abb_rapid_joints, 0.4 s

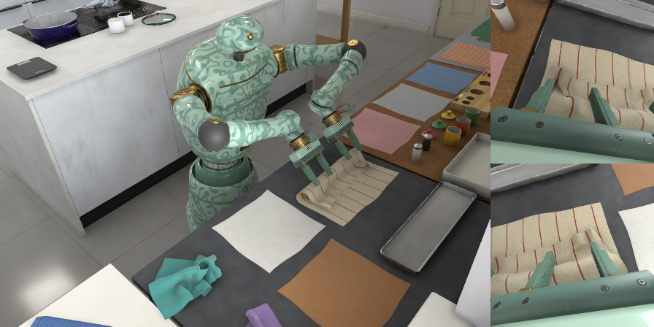R joints 122 29 -109 117 -159 91 71, 616 -94 846, 71 0 -71, 0 -100 1, 60. L joints 122 28 -109 117 -159 91 73, 614 92 846, 70 0 -71, 1 -100 0, 60. Torso joints 142. Base. Camera 1232 -1026 1734, -58 55 -60, 72 69 -6
T_ROB_R: MoveAbsJ [122.0,28.7,-108.6,117.0,-158.8,90.7,71.4], vmax, fine, tool0;
T_ROB_R: g_MoveTo 60.1;
T_ROB_L: MoveAbsJ [122.4,28.4,-109.0,117.3,-158.6,90.7,72.8], vmax, fine, tool0;
T_ROB_L: g_MoveTo 60.1;
Set_torso [141.6];
Set_base [0.0,0.0,0.0];

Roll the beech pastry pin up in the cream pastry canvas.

T_ROB_R: MoveAbsJ [118.3,27.7,-109.5,112.8,-161.0,87.5,72.0], vmax, fine, tool0;
T_ROB_L: MoveAbsJ [118.7,27.5,-109.9,113.2,-160.8,87.4,73.3], vmax, fine, tool0;
Set_base [0.1,0.1,0.0];
